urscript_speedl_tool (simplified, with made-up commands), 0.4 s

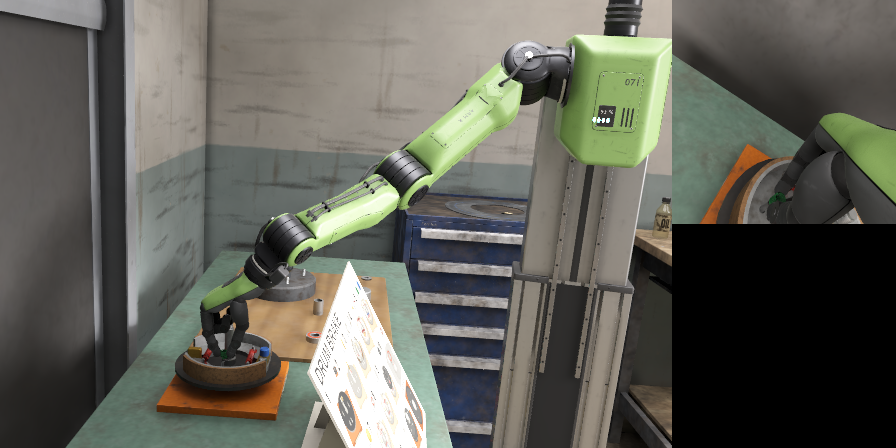R -163 459 1003, 1 100 0, -100 1 8, 1, tips 15 34 124, 16 57 126, 7 45 66, -10 42 59. Base. Camera 1380, 1 22 97, 100 -6 0

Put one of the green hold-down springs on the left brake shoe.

speedl(in_tool([-0.001, 0.003, 0.012, 0.08, 0.09, 0.25]), a=5)
rq_move(255)
set_thumb([0.000, 0.000, 0.000])
set_index([0.000, 0.000, 0.000])
set_middle([0.000, 0.000, 0.000])
set_ring([0.000, 0.000, 0.000])
set_base([0.000, 0.000, 0.000])
